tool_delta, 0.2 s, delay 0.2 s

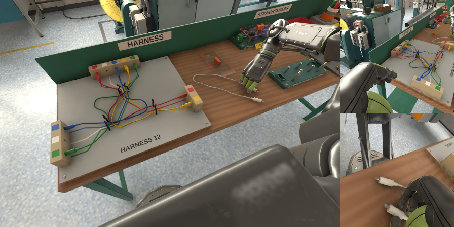R 343 489 441, 6 100 -5, -67 0 -74, 5, tips 18 33 106, 18 62 107, 7 43 74, -10 41 66, -21 39 60. L -564 228 97, 60 79 -12, -29 8 -95, 96, tips 15 12 123, 21 -106 124, 4 -106 125, -13 -107 122, -28 -104 102. Base. Head -23 57. Camera 486, 0 84 55, 100 0 0

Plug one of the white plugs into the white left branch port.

R500500500500500500495t500503500i501494500m500500500l500500500 B500500500 E500500
